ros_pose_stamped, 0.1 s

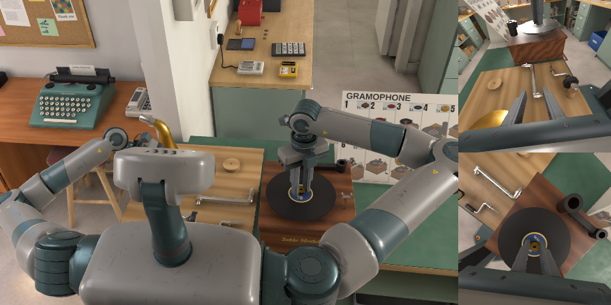R 499 -231 1009, 1 0 -100, 50 -87 1, 25. L 564 119 945, -2 -77 -64, -100 2 0, 42. Base. Camera -389 -190 1940, 74 13 -66, 12 -99 -6
right_pose: {position: {x: 0.4991, y: -0.2314, z: 1.0086}, orientation: {x: 0.966, y: 0.258, z: 0.004, w: 0.003}}
right_gripper: {position: 0.0251}
left_pose: {position: {x: 0.5638, y: 0.1190, z: 0.9451}, orientation: {x: 0.634, y: -0.647, z: 0.296, w: 0.303}}
left_gripper: {position: 0.0421}
base: {forward: 0.0000, left: 0.0000, turn_left: 0.000}

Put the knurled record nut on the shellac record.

right_pose: {position: {x: 0.4967, y: -0.2316, z: 1.0078}, orientation: {x: 0.997, y: -0.075, z: 0.001, w: 0.000}}
right_gripper: {position: 0.0194}
left_pose: {position: {x: 0.5638, y: 0.1189, z: 0.9453}, orientation: {x: 0.634, y: -0.647, z: 0.296, w: 0.303}}
base: {forward: 0.0001, left: 0.0000, turn_left: 0.000}
